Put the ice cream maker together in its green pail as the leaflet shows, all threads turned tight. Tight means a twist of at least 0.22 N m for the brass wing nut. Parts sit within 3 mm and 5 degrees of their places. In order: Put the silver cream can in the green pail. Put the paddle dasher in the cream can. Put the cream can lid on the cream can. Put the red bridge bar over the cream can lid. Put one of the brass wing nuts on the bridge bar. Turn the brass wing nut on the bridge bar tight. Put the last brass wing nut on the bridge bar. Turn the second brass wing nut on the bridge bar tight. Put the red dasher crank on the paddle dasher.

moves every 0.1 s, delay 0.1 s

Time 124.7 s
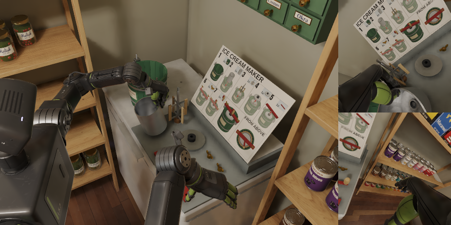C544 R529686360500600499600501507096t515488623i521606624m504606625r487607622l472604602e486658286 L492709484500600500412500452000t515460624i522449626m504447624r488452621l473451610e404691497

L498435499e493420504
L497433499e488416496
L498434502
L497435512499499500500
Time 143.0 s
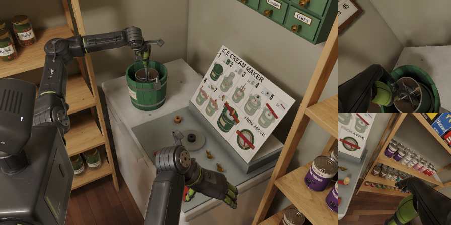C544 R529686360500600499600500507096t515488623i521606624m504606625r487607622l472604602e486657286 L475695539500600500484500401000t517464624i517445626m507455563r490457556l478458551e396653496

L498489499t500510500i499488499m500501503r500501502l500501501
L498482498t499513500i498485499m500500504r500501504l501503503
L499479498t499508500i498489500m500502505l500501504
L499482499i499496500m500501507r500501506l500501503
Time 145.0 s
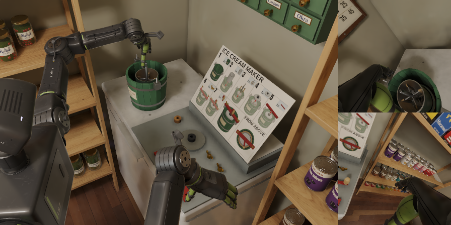C544 R529686360500600499600500507096t515488623i521606624m504606625r487607622l472604602e486657286 L475687539500600500484500401096t515512623i521394624m504394625r488393621l472398603e397651496

L503496493500502500500t500482502i500512501m500512500r500512500l500509504
L508492484500505500500m500512500r500512500l500509504
L518492470500509500500t500487500i500512500m500512500r500512500
L527496457500512500500t500496500i500504500m500505500r500505500l500506502
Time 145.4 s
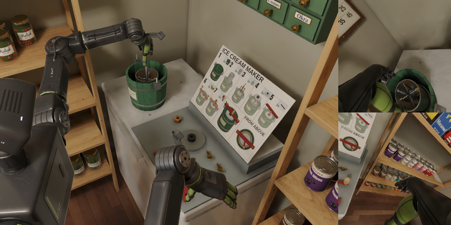C544 R529686360500600499600500507096t515488623i521606624m504606625r487607622l472604602e486657286 L478685534500600500479500402075t515496625i521406625m504405625r488405621l472406607e398651496

L533502449500515500500t500498500i500505500m500505500r500505500
L535506447500516499500t500497500i500501500m500501500r500504500
L534512448500516499500t501492500i500503500m500501500
L533520450500516499500t501500500i501500500
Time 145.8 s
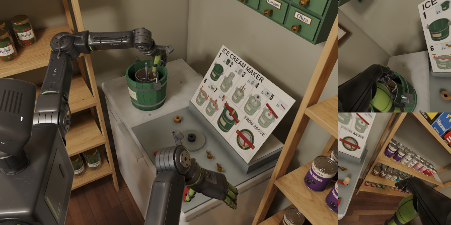C544 R529686360500600499600501507096t515488623i521606624m504606625r487607622l472604602e486657286 L493687513499600501458500409066t515492624i521411625m504411625r488412622l472411609e404646495

L531528453499515499500t500502500i500502500m500503500
L529534455499513499500
L528537457500513499500m500502500
L528538457500513499500t500501500
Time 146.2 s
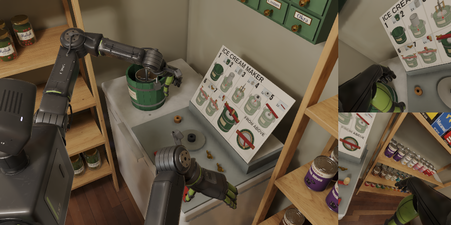C544 R529686360500600499600500507096t515488623i521606624m504606625r487607622l472604602e486657286 L506701493499600501440500420064t515492625i521413625m504413625r488413622l472411609e415640492

L528538457499513499500
L528538457499513499500
L527537459500513499500
L526535461500512498500
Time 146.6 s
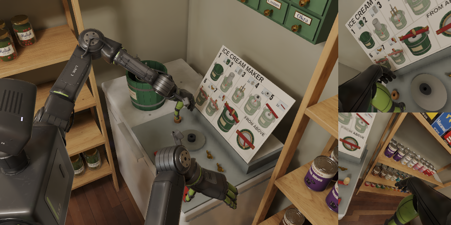C544 R529686360500600499600500507096t515488623i521606624m504606625r487607622l472604602e486657286 L519718475499600500425499434064t515493625i521413625m504413625r488413622l472411609e432638486

L521528468499510498500
L515520477500507499500
L508510487500504499500
hold
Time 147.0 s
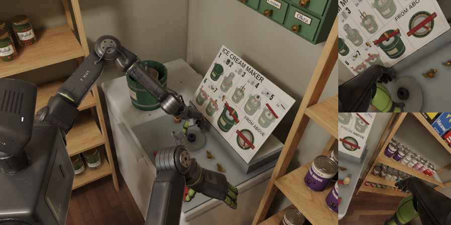C544 R529686360500600499600500507096t515488623i521606624m504606625r487607622l472604602e486657286 L527730463499600500417500444064t515493625i521413625m504413625r488413622l472411609e446640479

L500499499
hold
hold
hold
hold
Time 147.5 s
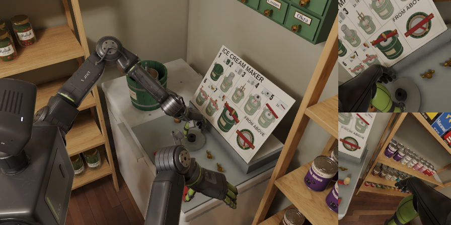C544 R529686360500600499600500507096t515488623i521606624m504606625r487607622l472604602e486657286 L527730463500600500417500445064t515493625i521413625m504413625r488413622l472411609e448641479

L499498500
hold
L499498500
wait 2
L497510501t500496500i500505500m500505500r500505500l500507500
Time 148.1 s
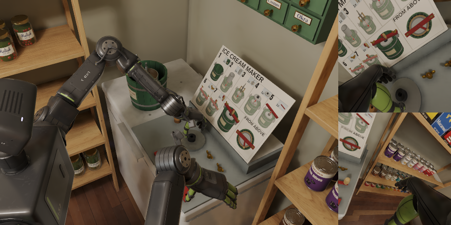C544 R529686360500600499600500507096t515488623i521606624m504606625r487607622l472604602e486657286 L527730463500600500417500444064t515493625i521413625m504413625r488413622l472411609e448641479

L495522502
L495527502500499500500t500496500i500505500m500505500r500505500l500506500
L498523500t500496500i500505500m500505500r500505500l500506500
L499512498t500496500i500505500m500505500r500505500l500507500
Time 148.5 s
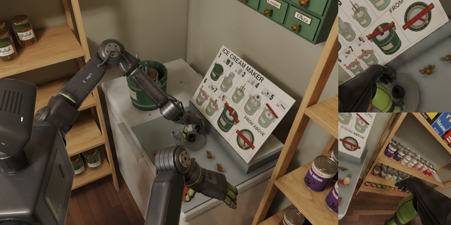C544 R529686360500600499600500507096t515488623i521606624m504606625r487607622l472604602e486657286 L526738464500600500417500444056t515489625i521418625m504418625r488417622l472418609e449645479

Lt500496500i500505500m500505500r500505500l500506500
L498499499t500496500i500505500m500505500r500505500l500506500
Lt500496500i500505500m500505500r500505500l500506500
Lt500495500i500505500m500505500r500505500l500506500
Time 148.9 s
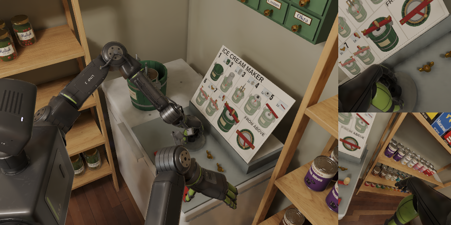C544 R529686360500600499600500507096t515488623i521606624m504606625r487607622l472604602e486657286 L526741464500600500417500444044t515485625i521425626m504425625r488425622l472427609e451647479

Lt500495500i500505500m500505500r500505500l500505500
Lt500495500i500506500m500505500r500505500l501505500
Lt500494500i500506500m499500500r500505500l501505500
Lt500494500i500506500m500499500r500505500l500505500
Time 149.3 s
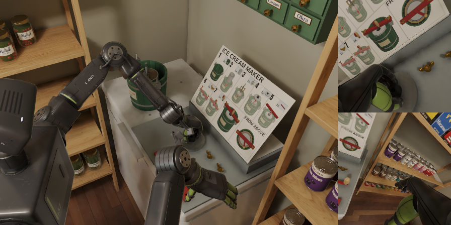C544 R529686360500600499600500507096t515488623i521606624m504606625r487607622l472604602e486657286 L526741464500600500417500444034t515480625i521432626m504430626r488431622l472434609e451647479

Lt500494500i500501500r500505500l500504500
Lt500493500r500505500l500504500
Lt500495499i500505499m500502500l500498500
L499500499501500500500t501490498i500509498m500504499
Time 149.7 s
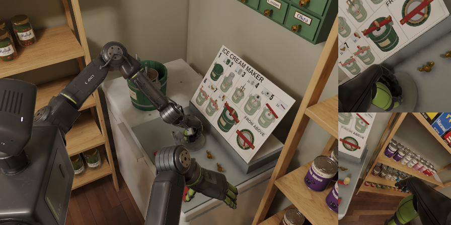C544 R529686360500600499600500507096t515488623i521606624m504606625r487607622l472604602e486657286 L526741464500600500417500444030t515476625i521433626m504429626r488437622l472439609e451646479

L500498499t501484495i500513496m500505498
L499494500t501482495
L498484501t501482495i499513497m500505499r500501500l500501500
L496472503t501486497i499509498r500503499
